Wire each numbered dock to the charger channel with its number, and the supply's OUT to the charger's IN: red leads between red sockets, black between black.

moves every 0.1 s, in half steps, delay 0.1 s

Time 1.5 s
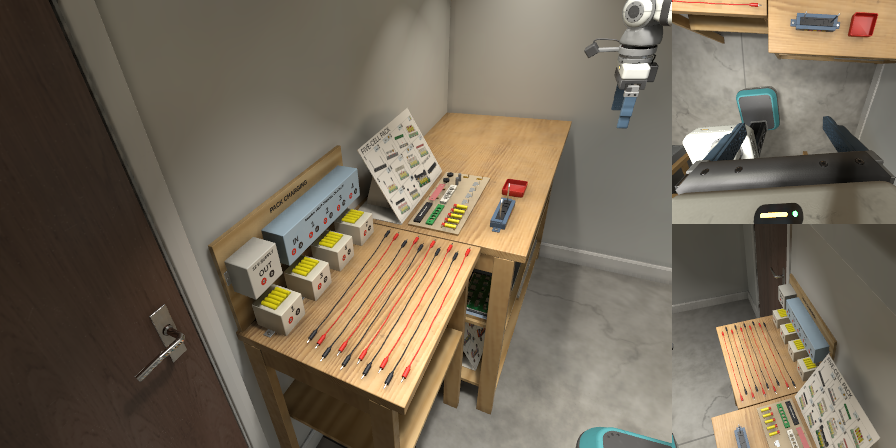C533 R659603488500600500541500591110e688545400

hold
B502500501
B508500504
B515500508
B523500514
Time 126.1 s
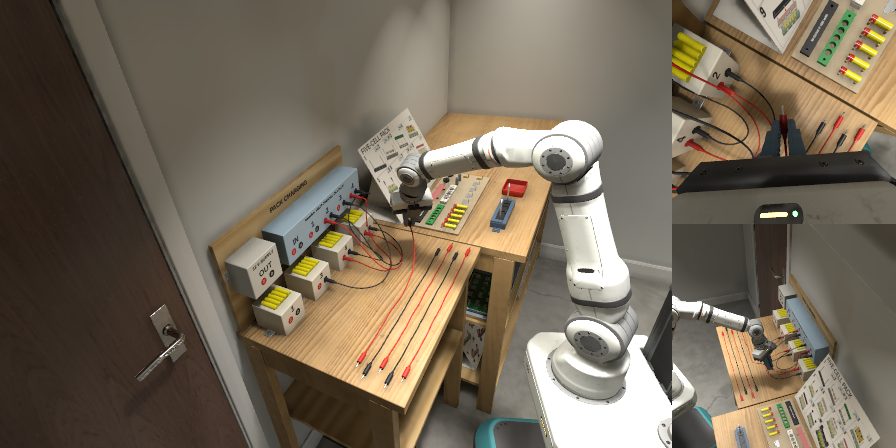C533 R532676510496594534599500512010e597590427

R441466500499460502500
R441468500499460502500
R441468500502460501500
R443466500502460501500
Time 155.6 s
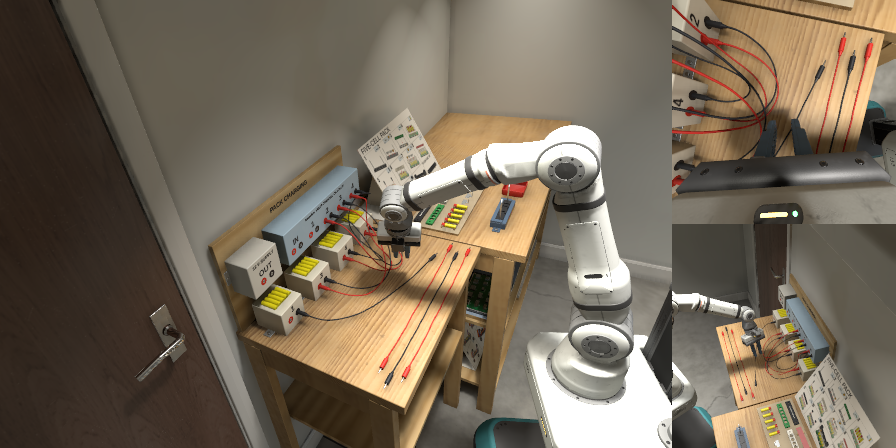C533 R529684482510594533595501469021e595589419

R570512548500538500500
R567518547500538500500
R560526543500536500500
R550536535501534498500
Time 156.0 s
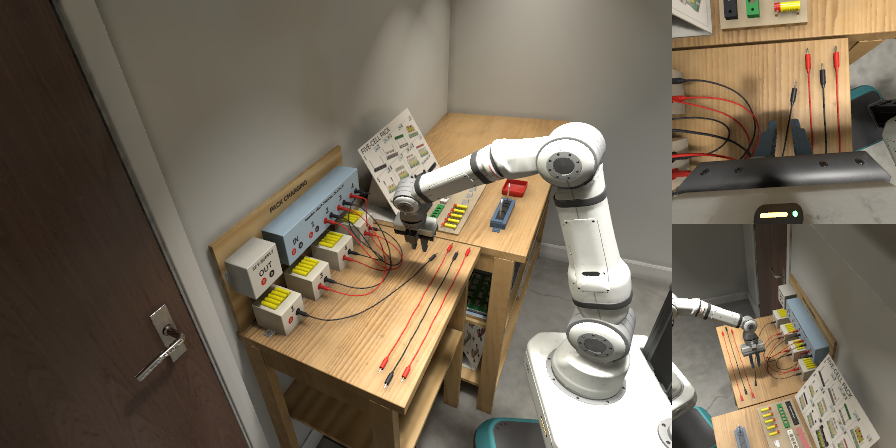C533 R543688491518594528583501444021e596590423

R537542527501528498500
R524538518500522500500
R513528511500514500500
R505516504
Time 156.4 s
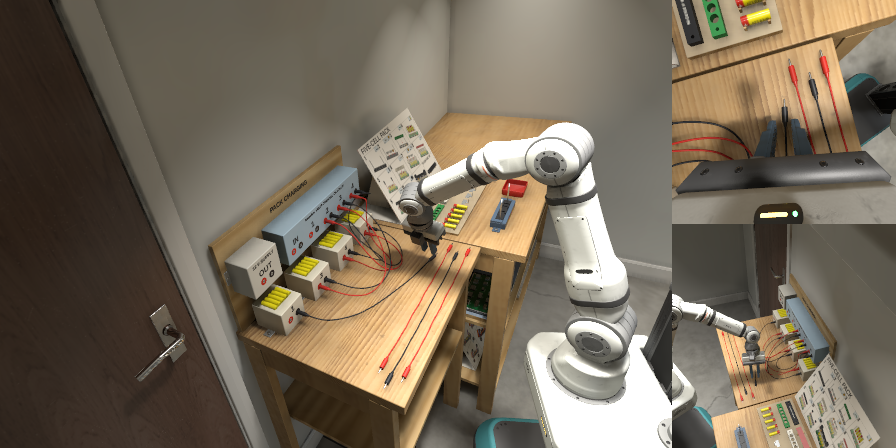C533 R549696496523594525572500431021e593592428

R502506501
hold
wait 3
R503510503500502500500
R504520506
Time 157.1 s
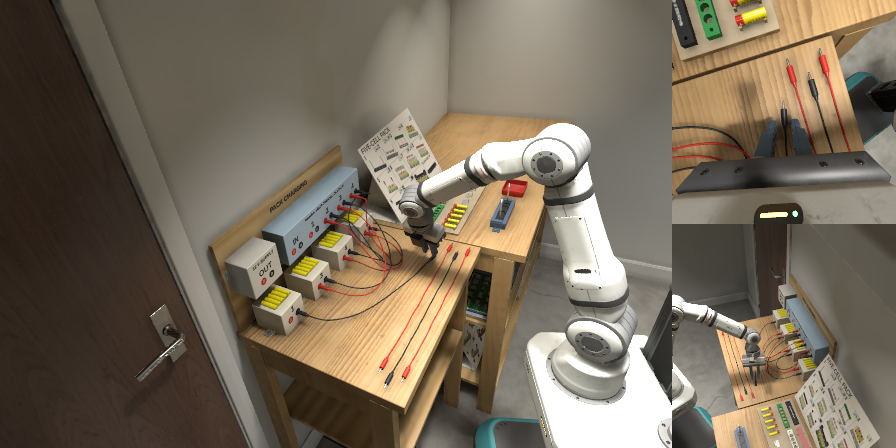C533 R549697496523594525572500431021e593592428

R506528508
R508530507
R507524504
R505516504
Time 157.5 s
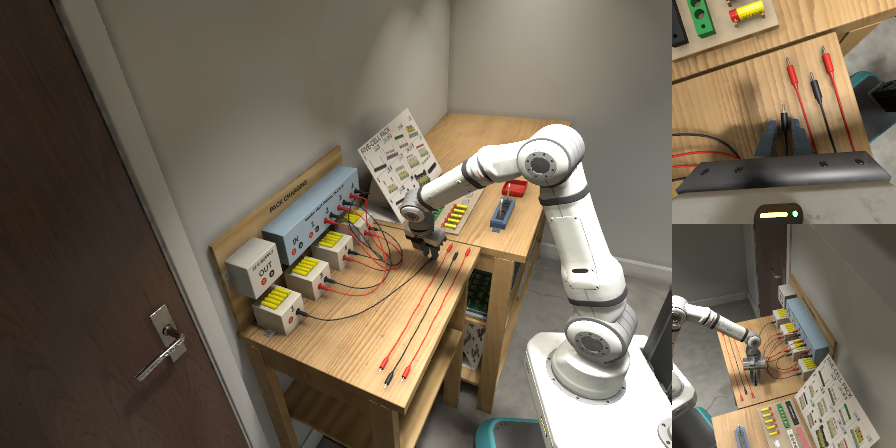C533 R550702497524594524572500430021e591593431

hold
hold
R500500500500500500479
hold
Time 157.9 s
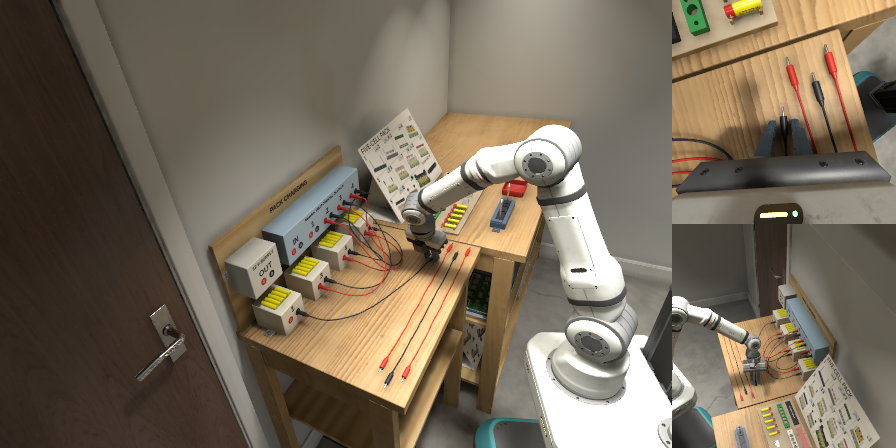C533 R551704498524594524572500430021e591593431

hold
R500500500
hold
hold
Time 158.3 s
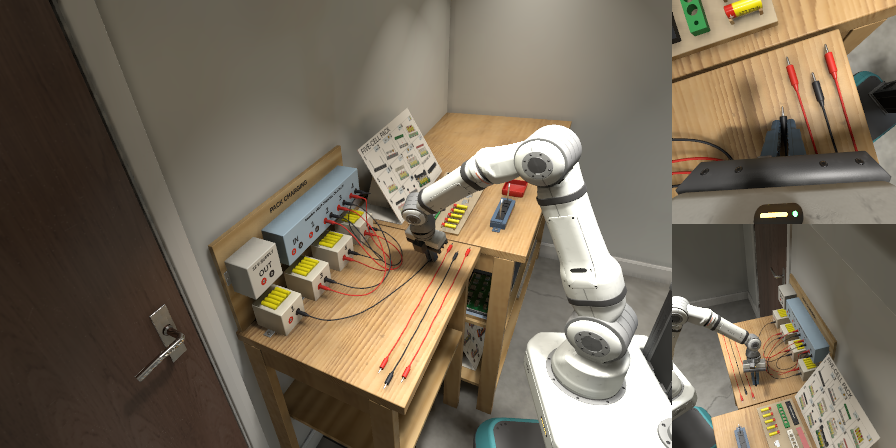C533 R551704498524594524572500430009e591593431

R498494499
R497486497500498500500
R492470493502492501500
R487456487500486500500
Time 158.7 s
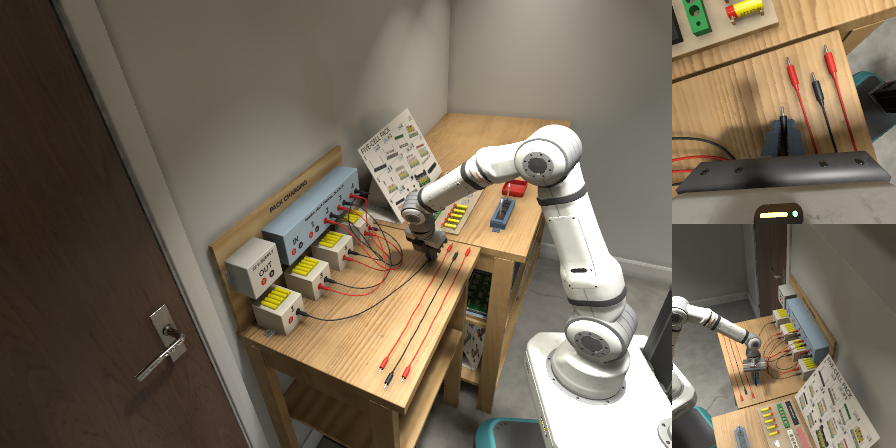C533 R550702497523594525572500431009e592593430

R483442486500476500500
R478438484500468500500
R471440484500464500500
R463448486500464500500
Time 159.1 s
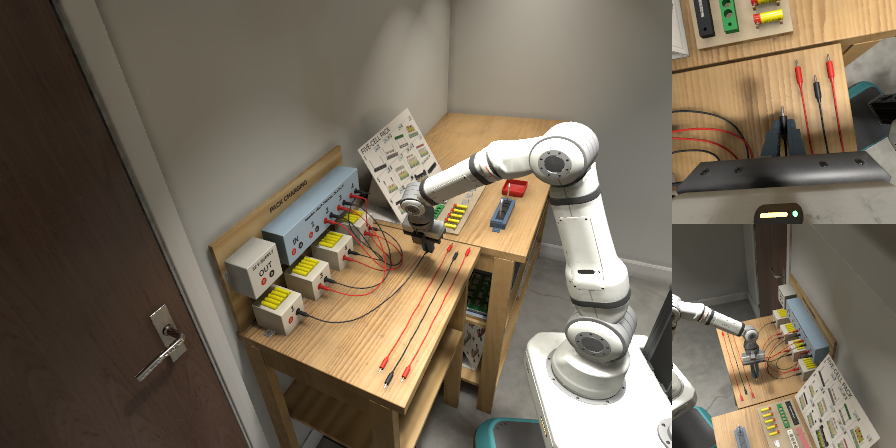C533 R546690494518594529584501446009e597589423

R453460491500462500500
R444466492500462500500
R442472491500462500500
R442474491500462500500
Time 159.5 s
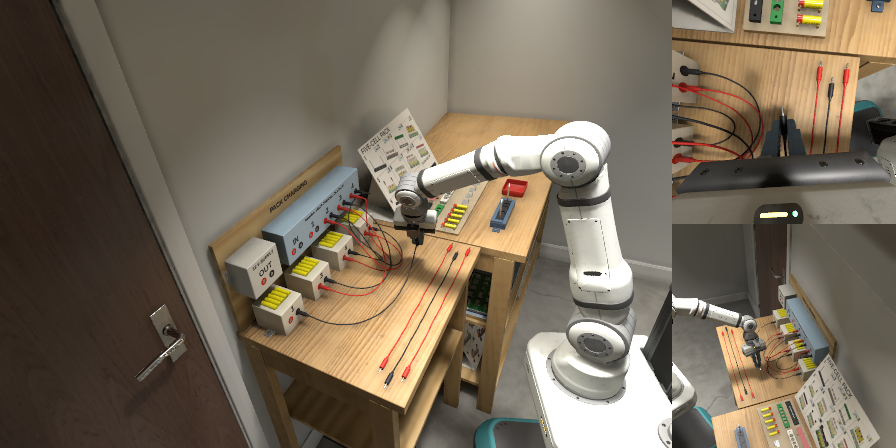C533 R536682492510594533596500471009e597589421

R442474491500460500500
R440472491500460500500
R440472491500462500500
R440472491500462500500
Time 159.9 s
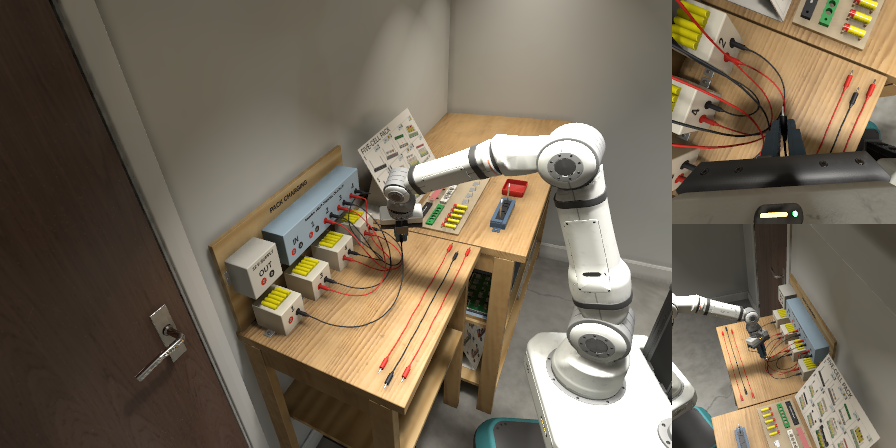C533 R523676490501594534600500499009e595589420

R440474489500462500500
R442474490499462502500
R442474490499462502500
R442472491500460500500
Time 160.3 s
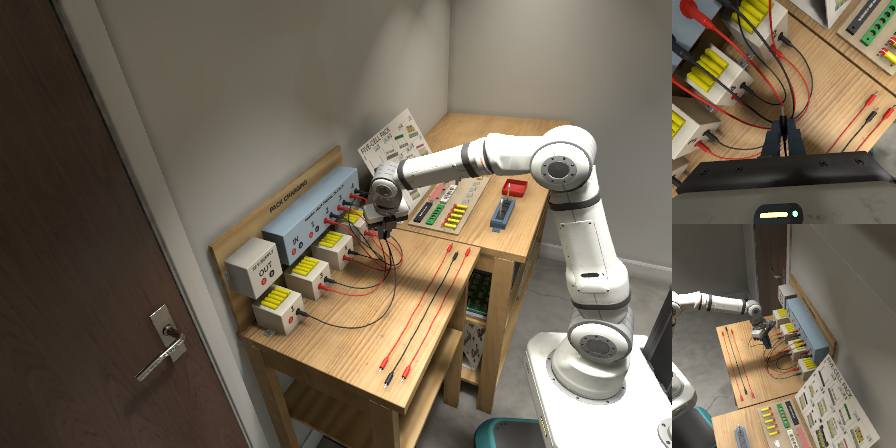C533 R511670488491594533596500526009e592590421

R440474489500460500500
R442474490500462500500
R442472490500462500500
R440474489500462500500
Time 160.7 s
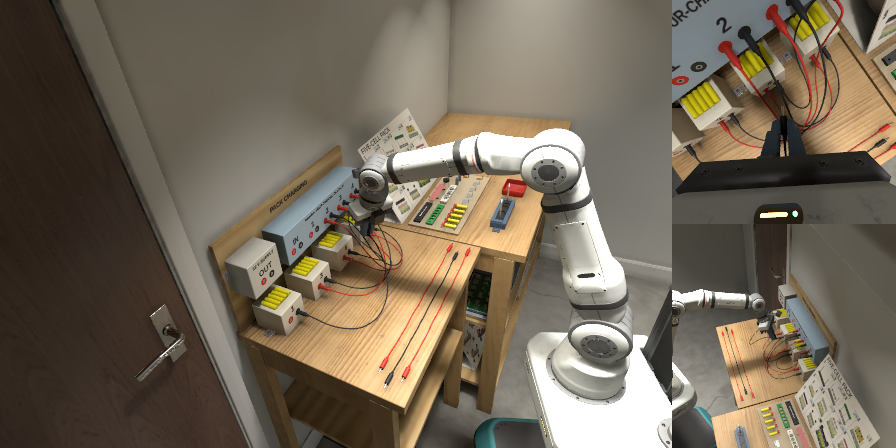C533 R499665486482594529585500552009e587592423

R440476491499462502500
R443482494499462502500
R444492505500464500500
R443506513500466500500
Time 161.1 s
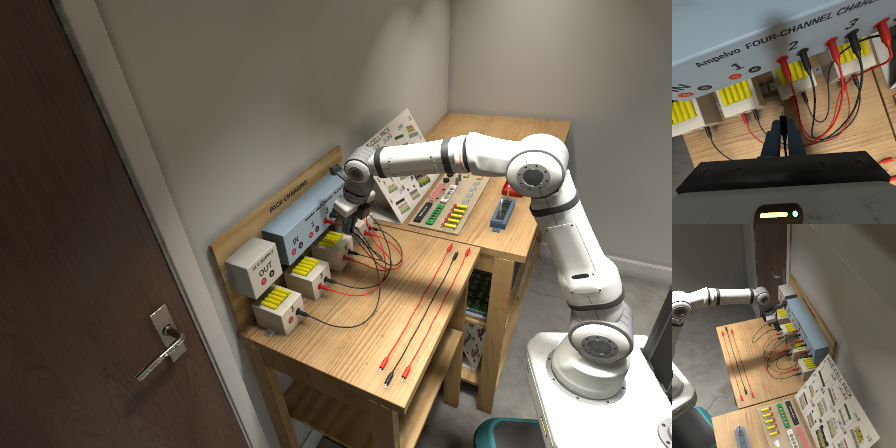C533 R487660485475594523568500574009e580596426

R448514519500472500500
R458518518500480500500
R472514514
R484508510499496502500
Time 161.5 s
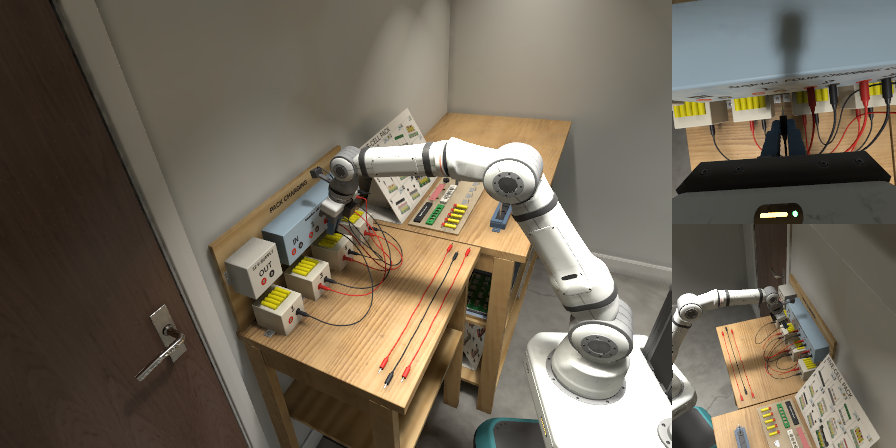C533 R476663488472594518553500585009e573601431

hold
R499498502
hold
hold
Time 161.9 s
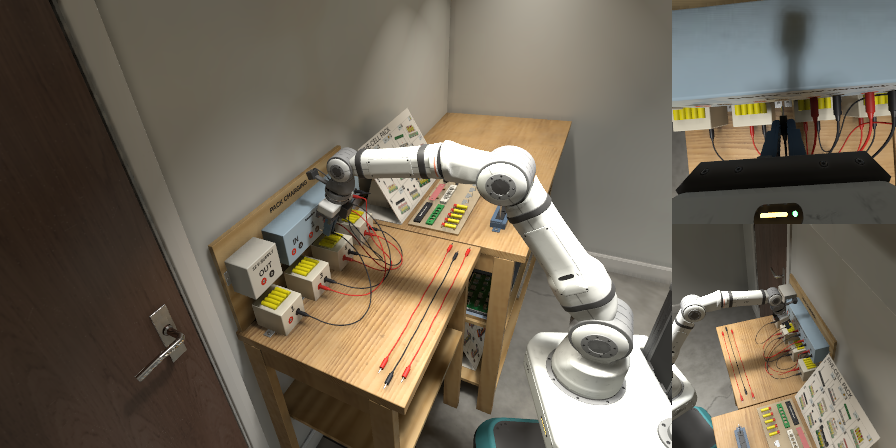C533 R475664489471594518552500585009e572602431

hold
R495500503
R489500507502500501500
R485502508
R485500508
